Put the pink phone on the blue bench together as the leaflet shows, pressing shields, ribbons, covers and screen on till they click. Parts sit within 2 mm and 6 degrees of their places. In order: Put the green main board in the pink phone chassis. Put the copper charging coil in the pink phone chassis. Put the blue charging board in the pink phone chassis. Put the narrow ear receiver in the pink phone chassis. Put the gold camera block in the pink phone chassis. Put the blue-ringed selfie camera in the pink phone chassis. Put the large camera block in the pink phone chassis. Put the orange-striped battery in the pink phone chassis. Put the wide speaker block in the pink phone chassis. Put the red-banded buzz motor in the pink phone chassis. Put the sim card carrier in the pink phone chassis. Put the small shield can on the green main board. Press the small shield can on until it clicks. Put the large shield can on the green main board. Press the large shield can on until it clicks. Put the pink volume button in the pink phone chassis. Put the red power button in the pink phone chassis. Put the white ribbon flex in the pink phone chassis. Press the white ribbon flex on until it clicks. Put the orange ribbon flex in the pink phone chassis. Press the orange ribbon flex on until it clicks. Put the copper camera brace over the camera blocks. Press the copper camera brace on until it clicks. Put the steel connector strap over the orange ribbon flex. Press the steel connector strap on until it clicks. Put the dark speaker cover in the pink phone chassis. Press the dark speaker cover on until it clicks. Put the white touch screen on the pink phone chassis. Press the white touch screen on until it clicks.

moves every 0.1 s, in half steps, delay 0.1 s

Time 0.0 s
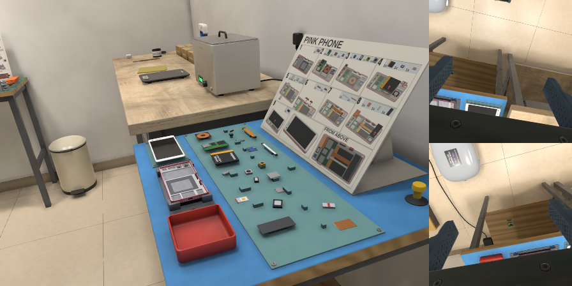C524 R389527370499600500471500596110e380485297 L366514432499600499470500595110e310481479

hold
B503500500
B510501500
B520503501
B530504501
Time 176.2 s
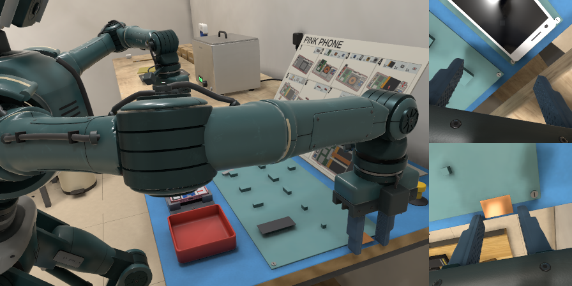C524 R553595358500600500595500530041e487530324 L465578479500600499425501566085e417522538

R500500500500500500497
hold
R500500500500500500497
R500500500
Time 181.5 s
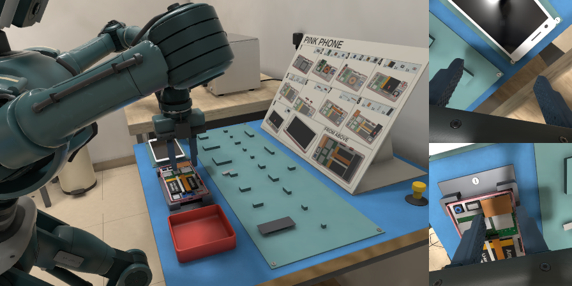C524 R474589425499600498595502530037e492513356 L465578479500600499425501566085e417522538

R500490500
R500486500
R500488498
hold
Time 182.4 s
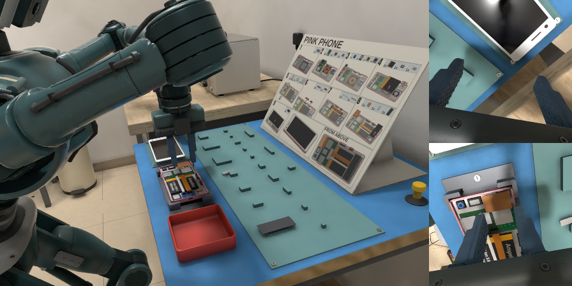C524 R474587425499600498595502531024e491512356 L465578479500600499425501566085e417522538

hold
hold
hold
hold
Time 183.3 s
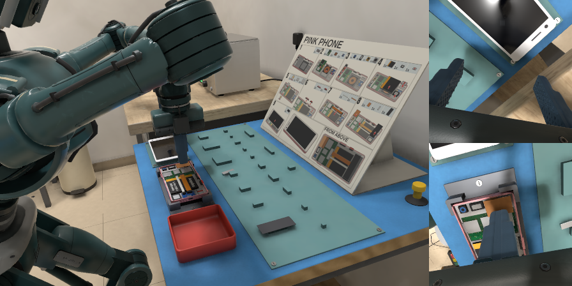C524 R473587427499600498595502530000e491512357 L465578479500600499425501566085e417522538

R498514508502502500500
R500514504
R500510500
hold
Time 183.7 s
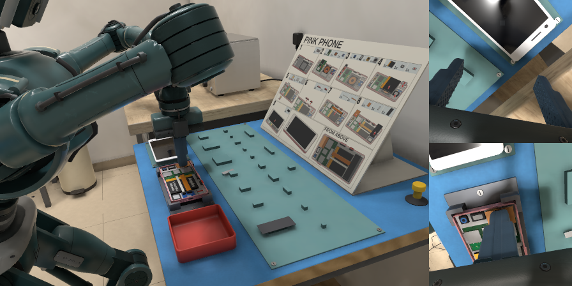C524 R472589429499600499596502529000e492513360 L465578479500600499425501566085e417522538

hold
R500510500
R500518500
R500524500
R500526498
R500526498
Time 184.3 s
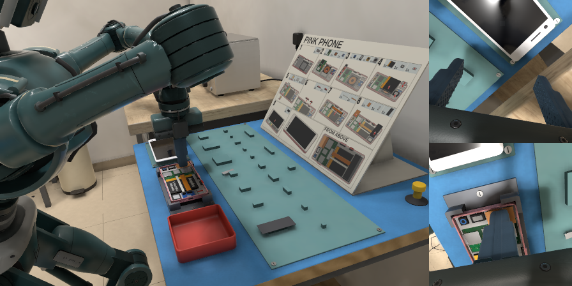C524 R472590429499600500596501529000e492514360 L465578479500600499425501567085e417522538

hold
R500516498
R500506498
R500504498
hold
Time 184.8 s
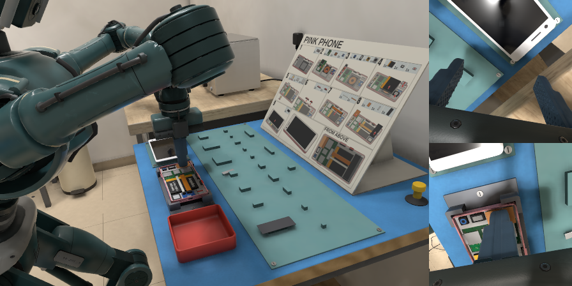C524 R472590429499600499596501529000e492514360 L465579479500600499425501566085e417522538

hold
hold
R500498498
R502494498498498500538
R514488498500496498500
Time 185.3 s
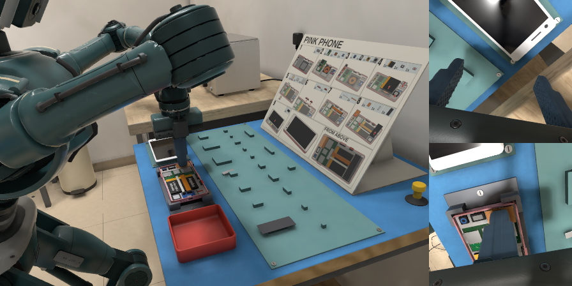C524 R472589429499600499596502530000e492514360 L465578479500600499425501566085e417522538

R532484494500494498500e496492484
R560482487500488500500e498498472
R582484483500482500500
R590496481500480500500
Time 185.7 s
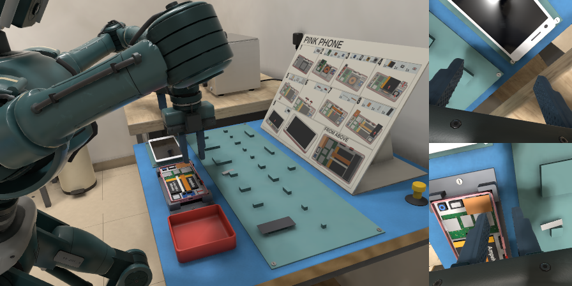C524 R482586427499600499593501537033e492513356 L465578479500600499425501566085e417522538

R584510483500484500500
R560514487498488500500
R536514492498492500500
R516508498500496498500
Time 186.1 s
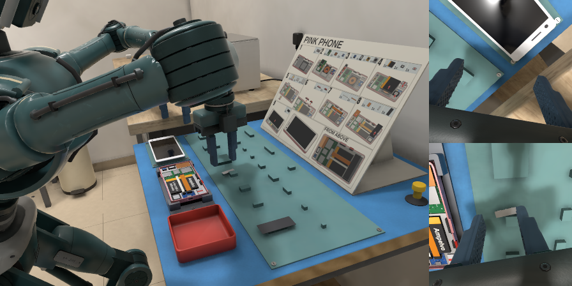C524 R498587424499600499588502547038e493517351 L465578479500600499425501566085e417522538

hold
hold
hold
hold
R498512500
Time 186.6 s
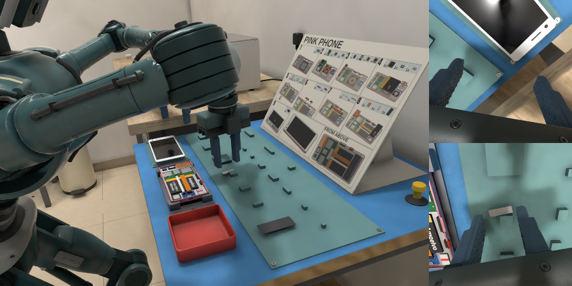C524 R499588424500600499588501548038e493518351 L465578479500600499425501566085e417522538

R498524500
R500524500
R500518500
R500512500
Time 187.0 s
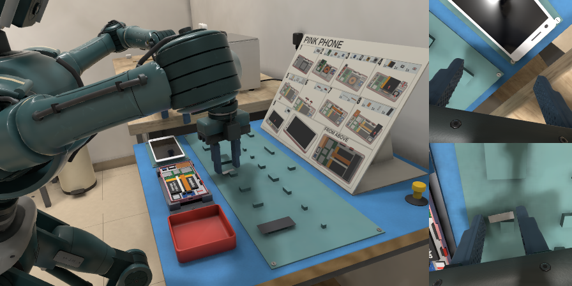C524 R499593424500600499588501548038e494520351 L465578479500600499425501566085e417522538

R500508500
hold
R500502500
R500500500500500500496
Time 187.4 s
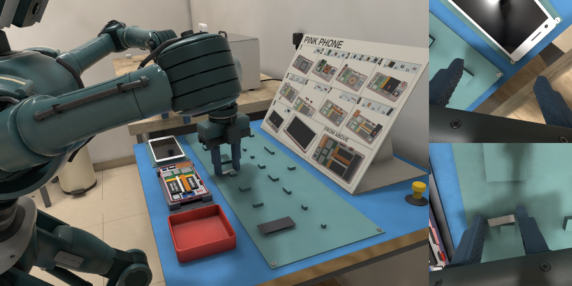C524 R499594424500600499588501548038e494521351 L465578479500600499425501566085e417522538

hold
R500500500
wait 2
R500500500500500500496
R500500500500500500496
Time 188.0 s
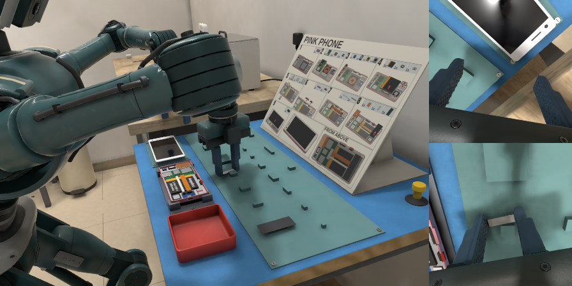C524 R499594424500600499588501548031e494521352 L465578479500600499425501566085e417522538

R500500500500500500496
hold
R500500500500500500496
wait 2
R500490500
R500480500
R500474500
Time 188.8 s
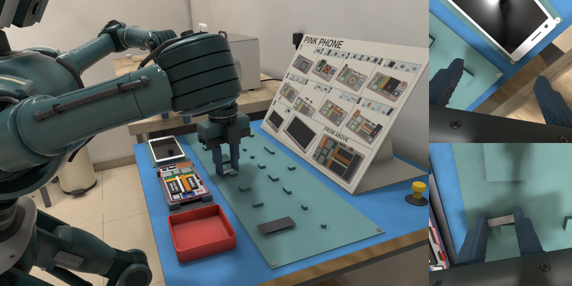C524 R499592424500600499588501548030e494520351 L465578479500600499425501566085e417522538

R498472500
R486472498500502500500
R470474494500504500500e492478492
R450480491500508500500e490474488
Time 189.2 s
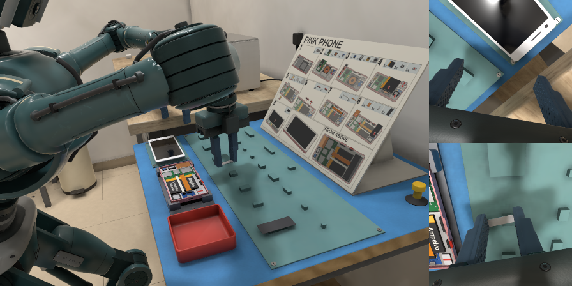C524 R497586424500600499588501547030e492516350 L465578479500600499425501566085e417522538

R434486487500512500500
R424496485500514502500
R424504487500514502500
R434510489500514502500
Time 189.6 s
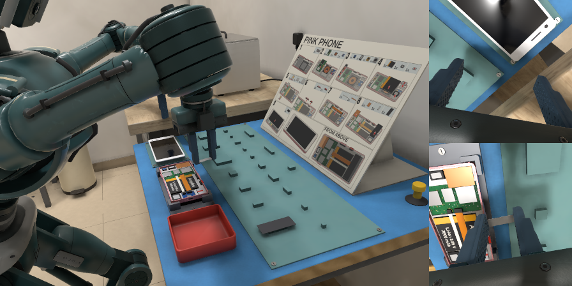C524 R484584421500600499592500540030e491513348 L465578479500600499425501566085e417522538

R444512491500512502500
R462512494500508502500e498492506
R478508496500506500500
R490504498
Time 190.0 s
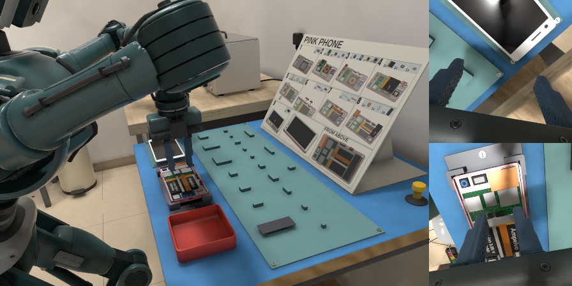C524 R471587419499600499595501531030e490511349 L465578479500600499425501566085e417522538

hold
hold
R502508500
R502514500
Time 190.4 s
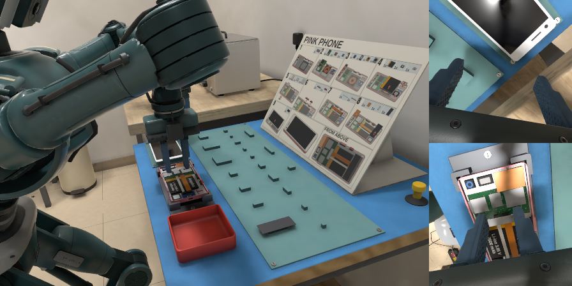C524 R471587418499600499595501530030e490511349 L465578479500600499425501566085e417522538

R500514500
R500510500
R500506500
hold
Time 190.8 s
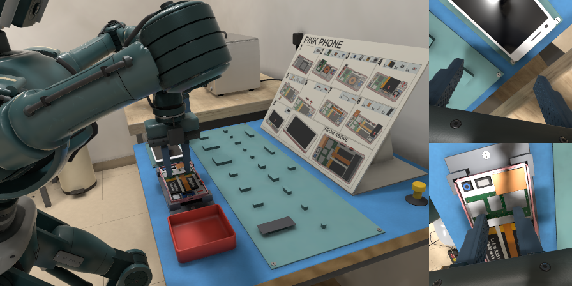C524 R471590418499600499595501530030e491513350 L465578479500600499425501566085e417522538

R500502500
hold
hold
hold
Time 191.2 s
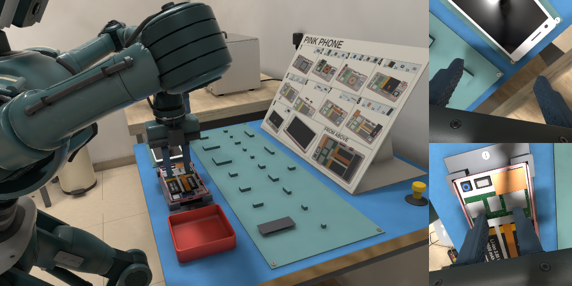C524 R471590418499600499595501530030e491513350 L465578479500600499425501566085e417522538

R500500500500500502510
R500500500500500502505
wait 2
R500498500
R500492500
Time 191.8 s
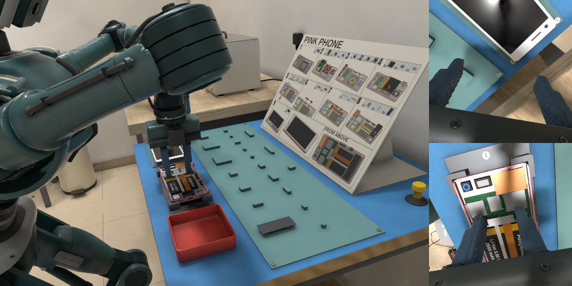C524 R471590418498600499595502530035e491513350 L465578479500600499425501566085e417522538

R500488500
R500486500
R500490500
R500496500
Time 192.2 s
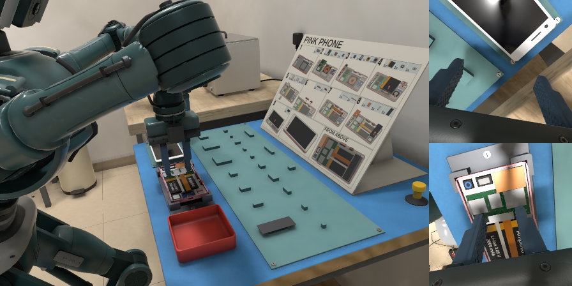C524 R471588418498600499595502530035e491512349 L465578479500600499425501566085e417522538

hold
hold
R500500500500500500464
hold
hold
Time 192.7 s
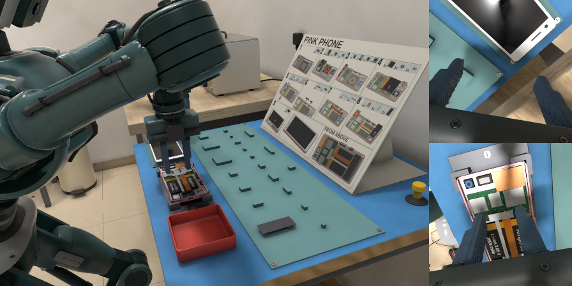C524 R471587418498600499595502530031e490512349 L465578479500600499425501566085e417522538

hold
hold
hold
R500502498
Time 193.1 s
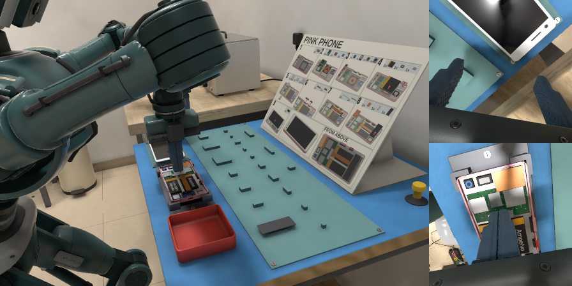C524 R471587418498600499595502530000e490512349 L465578479500600499425501566085e417522538

R502506496
R502510496
R500512498
R500510498
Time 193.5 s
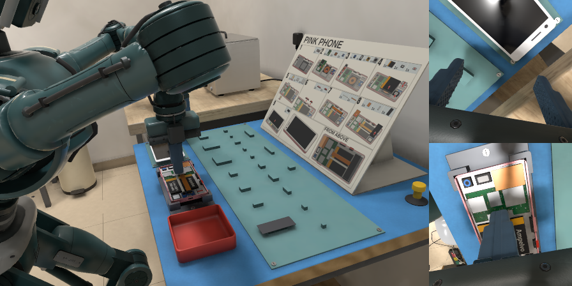C524 R471589418498600499595502530000e491513349 L465578479500600499425501566085e417522538

hold
R500504500
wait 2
R500512500
R500518500
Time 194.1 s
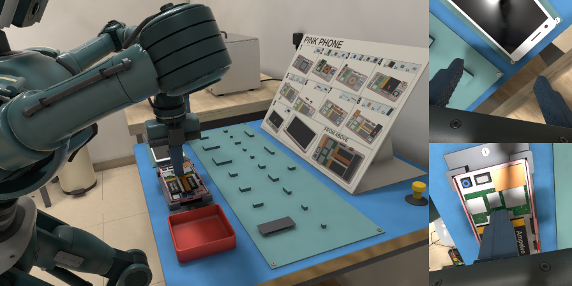C524 R471589418499600499595502530000e491513348 L465578479500600499425501566085e417522538

R500524500
R500526500
R500528500
R500526500
R500516500
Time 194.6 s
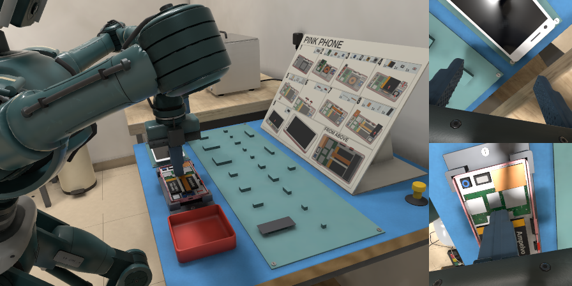C524 R471590418499600499595501530000e491513349 L465578479501600499425501567085e417522538

R500506500
R500504500
hold
R500504500
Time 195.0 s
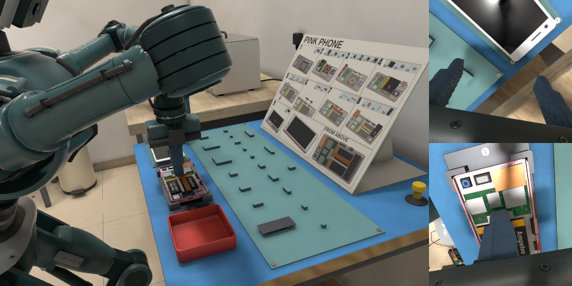C524 R471590418498600499595502530000e491513349 L465579479500600499425501566085e417522538

hold
L500500500500498500500
R500500500 L498502494500488500500
R502494498500500500540 L492504486498474500500e502490496
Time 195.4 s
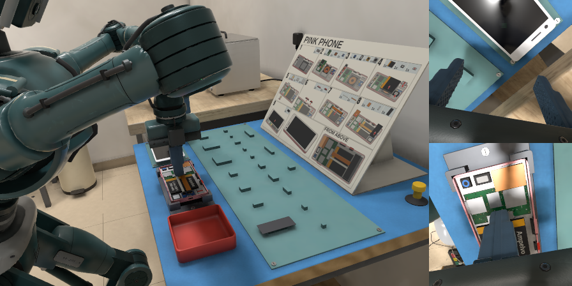C524 R471589418498600499595502530000e491513348 L465578479500600499424501565085e417522538

R508490492500500500540 L486508476498452500500
R518488482500500500540 L480512468500432500500
R534486466500500500540 L476520460500424500500
R549482451500500500540e481500434 L474528458500424500500e522490486
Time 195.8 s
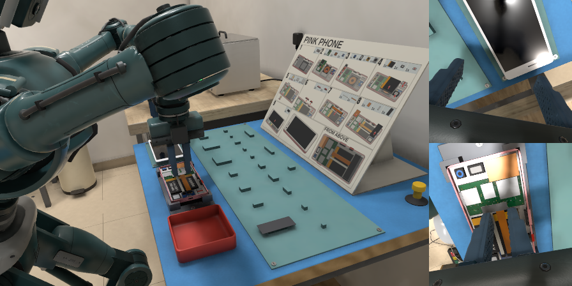C524 R475587413498600499595502530027e490513342 L461581472501600499403501523085e420520536

R561480439500500500540 L478530464498426500500e522490482
R567484431500500498535 L482526472498432500500
R571488427 L488520482500450500500
R573494425 L492514490500470500500
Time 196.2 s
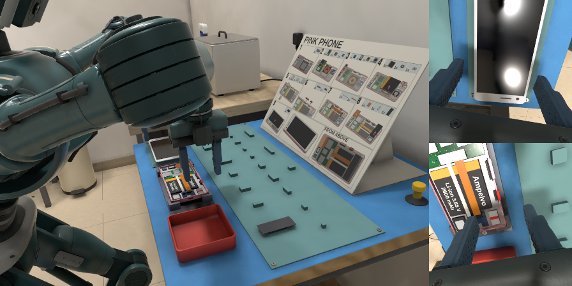C524 R488583401499600500595501530059e485515329 L457587466501600500403500477085e423518533

R573498427 L496506494
R571504429 L500502498
R571510427e478518464 L502500500500500500500
R569514429e480514470
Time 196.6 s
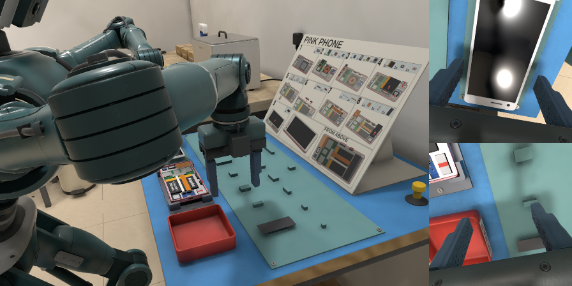C524 R504583385499600501595501531071e479521316 L456588465501600500405501469085e425519533

R561516437
R551520445
R536516464
R520510482
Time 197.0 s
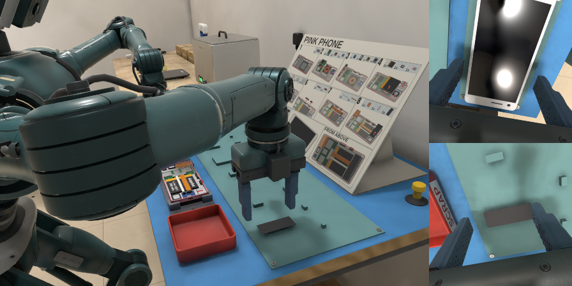C524 R516587372499600501595501531071e475524310 L456588465501600500405501469085e425519533

R510504492
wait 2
R500500500
R500502500
R500510502
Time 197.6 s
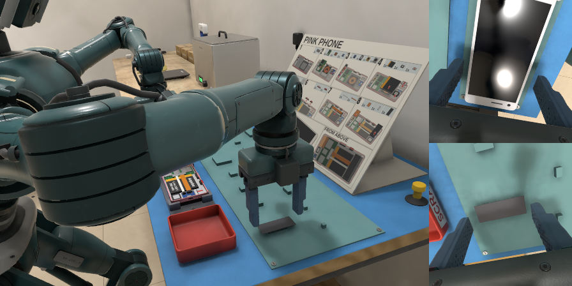C524 R518588371499600501595501531071e475525310 L456588465501600500405501469085e425519533

R500518502
R500518502
R500514502
R500510500
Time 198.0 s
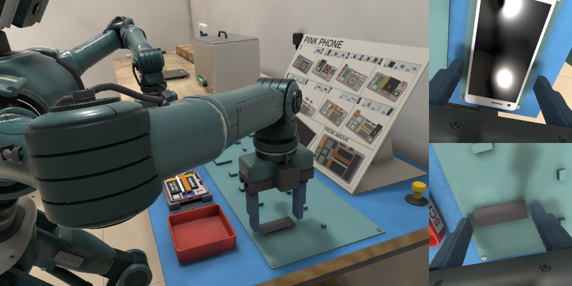C524 R518591371499600500595501531071e476526310 L456588465501600500405501469085e425519533

R500508500
hold
R500502500
R500500500500500500496
